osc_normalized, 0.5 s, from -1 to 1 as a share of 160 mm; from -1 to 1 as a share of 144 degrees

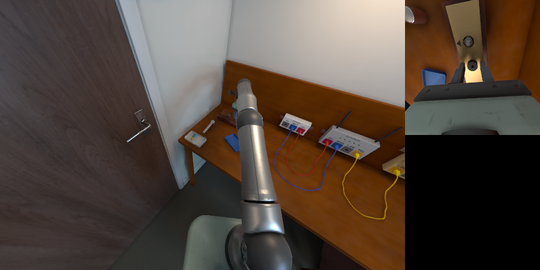R 766 -4 835, 0 0 -100, 81 -59 0, 35. Camera 11 158 1459, 66 7 -75, 10 -99 0

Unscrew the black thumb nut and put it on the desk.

[-0.002, 0.000, -0.001, 0.000, 0.000, -0.267, 1.00]
